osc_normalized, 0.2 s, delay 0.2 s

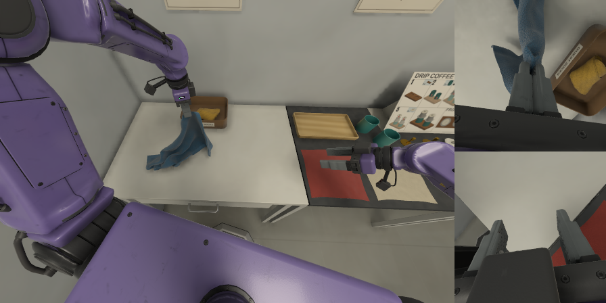R 470 -241 1012, 19 71 -68, 90 -40 -17, 64. L 488 295 1058, 0 1 -100, 83 55 0, 5. Base. Head 17 58. Camera 116 20 1474, 51 15 -85, 29 -96 0

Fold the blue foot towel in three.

[0.010, 0.009, 0.037, 0.119, -0.082, 0.084, -0.37, 0.012, -0.307, 0.044, 0.012, -0.001, 0.009, 1.00, 0.000, 0.000, 0.000, 0.000, 0.000]
